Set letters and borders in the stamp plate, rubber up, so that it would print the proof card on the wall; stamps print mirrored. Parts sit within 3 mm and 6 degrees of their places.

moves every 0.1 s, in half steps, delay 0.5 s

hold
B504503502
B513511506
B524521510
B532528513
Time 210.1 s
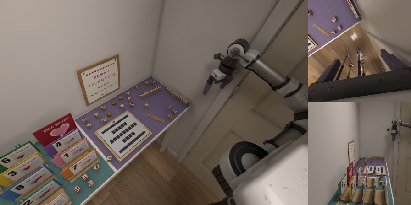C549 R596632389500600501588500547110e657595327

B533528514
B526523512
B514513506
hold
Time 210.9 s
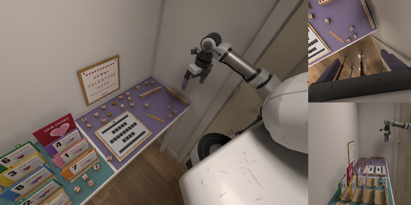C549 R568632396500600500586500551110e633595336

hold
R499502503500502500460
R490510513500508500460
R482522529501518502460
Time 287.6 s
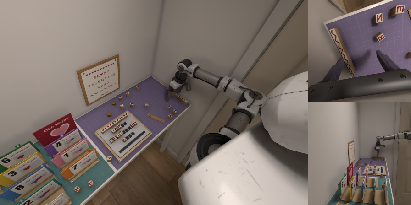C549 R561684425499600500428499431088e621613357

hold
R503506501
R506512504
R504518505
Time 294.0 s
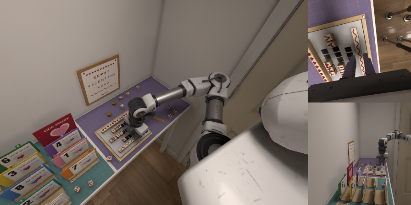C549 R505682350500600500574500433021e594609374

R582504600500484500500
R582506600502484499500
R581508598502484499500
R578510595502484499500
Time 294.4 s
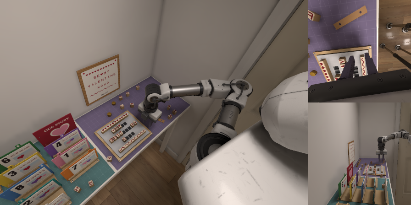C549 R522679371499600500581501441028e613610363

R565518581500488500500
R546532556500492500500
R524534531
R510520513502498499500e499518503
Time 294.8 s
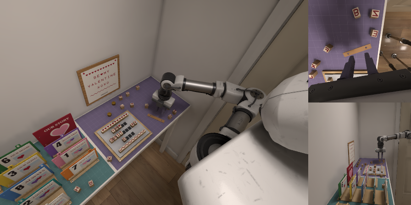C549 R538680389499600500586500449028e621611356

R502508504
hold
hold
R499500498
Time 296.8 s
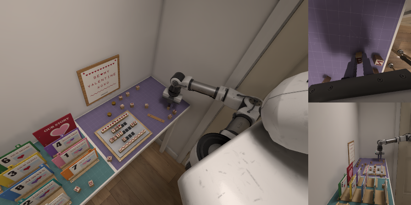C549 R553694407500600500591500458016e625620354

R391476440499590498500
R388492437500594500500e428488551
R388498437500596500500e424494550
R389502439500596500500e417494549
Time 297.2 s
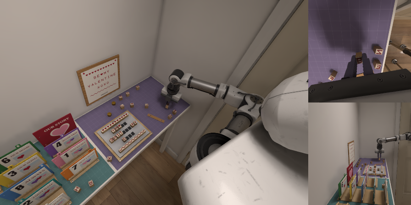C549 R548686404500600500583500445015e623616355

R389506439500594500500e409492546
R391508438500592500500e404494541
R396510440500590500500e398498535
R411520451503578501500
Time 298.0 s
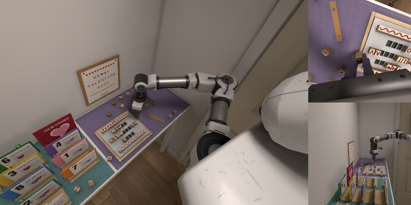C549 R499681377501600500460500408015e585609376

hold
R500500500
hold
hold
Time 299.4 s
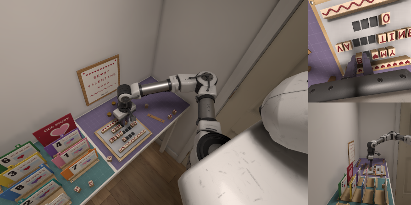C549 R487691371500600500431500428015e575613379

hold
hold
R500500500500500500510
R500500500500500500508
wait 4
R500490500
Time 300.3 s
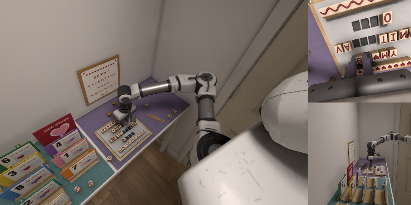C549 R487692371500600500431500428015e575614379

R499464503
R497448512503502503509
R493452534504504505500
R486470558508504508500
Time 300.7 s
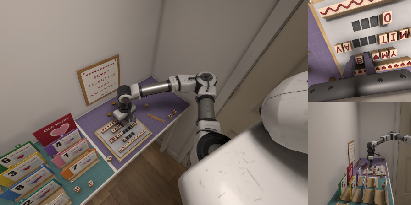C549 R487692371500600500431500428023e575614379

R478486581511506510500
R474496592514508513500
R472502592514510513500
R477510582512508512500
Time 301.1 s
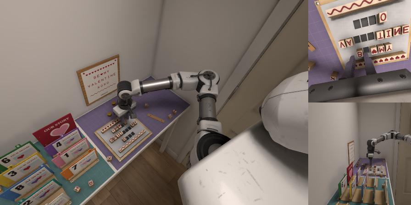C549 R487683374498600502430500429023e576609379

R482524560510504509500
R489530535507502506500
R494522516
R498510505
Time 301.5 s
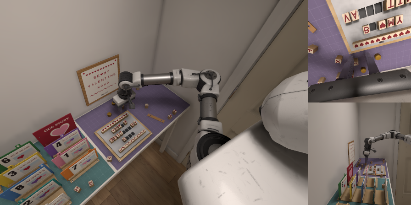C549 R482682392491599511426500433032e576610379

hold
hold
hold
R502516499
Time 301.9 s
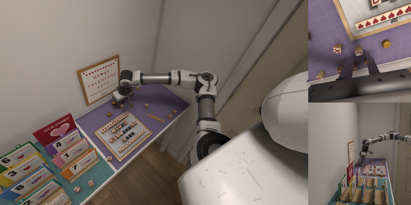C549 R479687401486598515425500434032e575613379

R502532499500502500500
R500534500
R499526503500500500468
R500514500
hold
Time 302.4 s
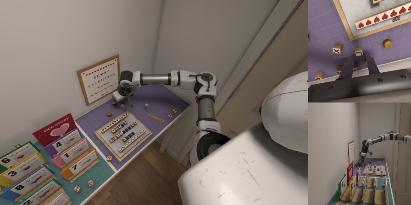C549 R479687401486598516425500434032e575614379

hold
hold
hold
R499494498500498500500
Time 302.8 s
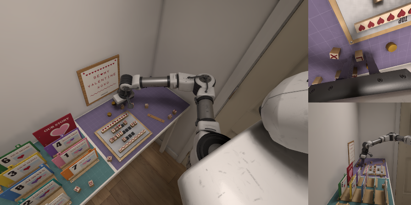C549 R479693401487598516424500435032e575617380

R498470486500490500500
R495446467500476500500
R491444439500454500500
R489456413500434500500
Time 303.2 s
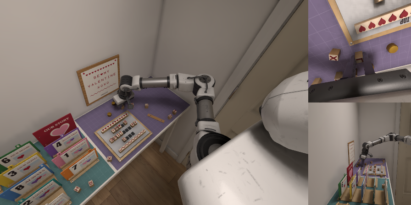C549 R480694401487598516424500435019e575617380

R491474404500422500500
R498488409498418501500
R509498420497418499500
R521500432497418499500
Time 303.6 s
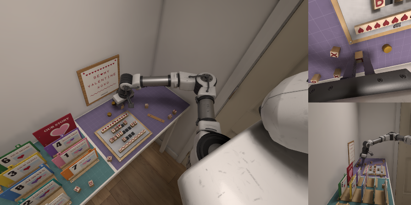C549 R479688398485598515430500429019e576614379

R533500445498418501500
R545504459498418501500
R555506470500420500500
R556508478500426500500
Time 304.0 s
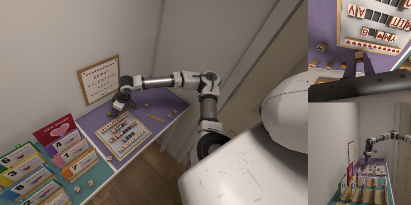C549 R477681379480598506476501403019e579612379

R544522485500444500500
R529536492500464500500
R514530496499482498500
R504514500
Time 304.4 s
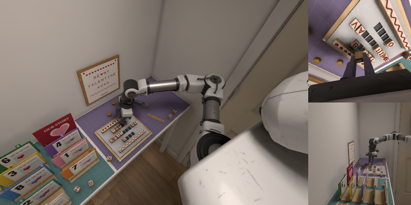C549 R484682367480598493535500406019e585615377

hold
hold
hold
R501506502
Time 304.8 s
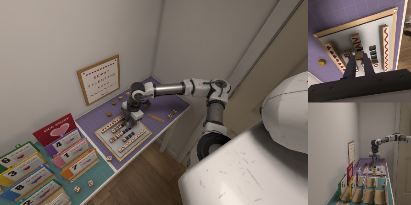C549 R493686364485598486570500429019e592619376

R501514502
R501518502
R498518501
R500512500
hold
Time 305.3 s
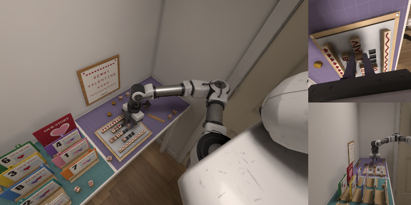C549 R494688364486598485572500431019e591620376

hold
hold
R500500500500500500510
R500500500500500500508
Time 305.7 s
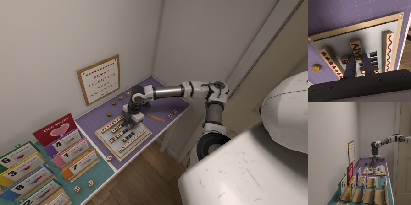C549 R494691364486598485572500431019e591621376

hold
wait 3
R500484500
R500456500
R508446503500506500505
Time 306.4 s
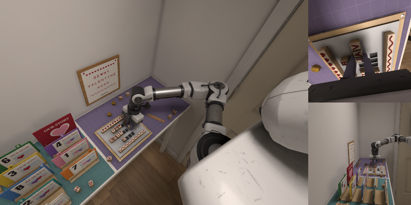C549 R494692364486598485572500431024e591622376

R521460508502518499500
R545478518503536497500e545482478
R571486528504560494500e567478464
R590490537505576491500e584474453
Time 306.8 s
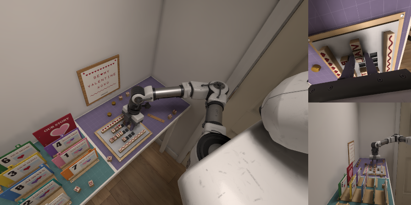C549 R494689364486598485572500431027e592619376

R598492541504584489500e584468447
R599494542502586490500
R601498542500588489500
R601502543499588487500
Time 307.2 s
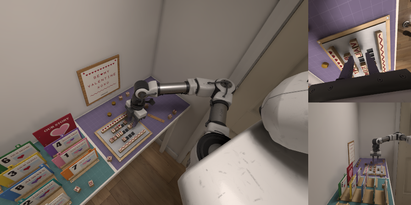C549 R500682367485598489557500418032e601614371

R601504542497586488500
R599506542496584491500
R596508541494582492500
R580516533494570492500
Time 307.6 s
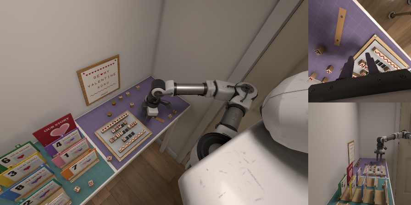C549 R521680375488599500499500400032e618608359

R555530522498548494500
R530532513498526496500
R511522506499512498500
R501508502
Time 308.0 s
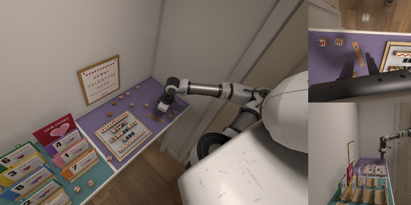C549 R543681384496600502440499420032e627604348

R500502500
hold
hold
R500516500500498500500
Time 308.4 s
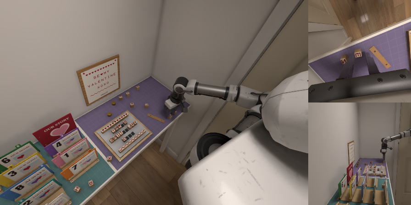C549 R553686388500600500418500442032e629605346

R501530502
R501532502
R502526499500500500468
R500514500
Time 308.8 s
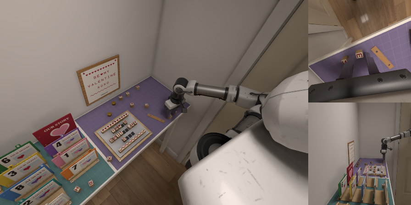C549 R553687388500600500418500443032e629605346

hold
R500500500
hold
hold
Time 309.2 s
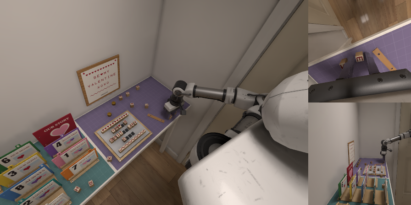C549 R553693389500600500418500442032e629608347

R500496500
R497472499500498500500
R492446497500492500500
R467440490500476500500
R439452480500456500500
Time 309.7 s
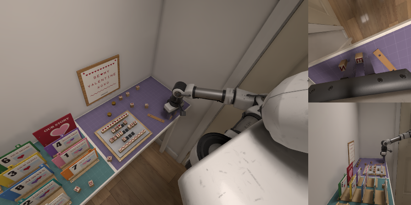C549 R553694389500600500418500442019e629608347

R409470472500434500500
R390484467498418501500
R379492463498412501500
R379496463500412500500
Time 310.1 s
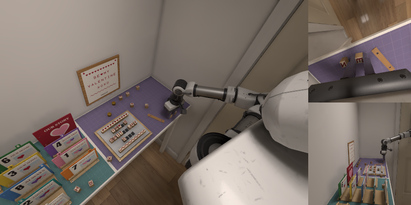C549 R553688388500600500420500440019e629605347

R379500463501412502500
R379502463501412502500e396524562
R379506463498412501500
R380510464498414501500
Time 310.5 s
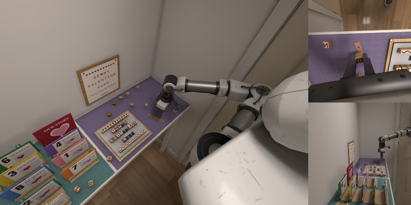C549 R535680383500600500453500412019e619603356

R395510469501424502500
R416508473501438502500
R450504485501462502500
R477506492500482500500
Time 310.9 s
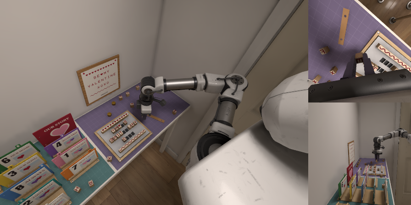C549 R506680374500600500525500403019e592607374

R493522499
R498536501
R501530502
R500514500
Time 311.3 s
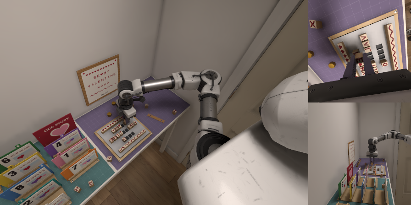C549 R487682368500600500566500425019e575610379

hold
R500500500
hold
hold
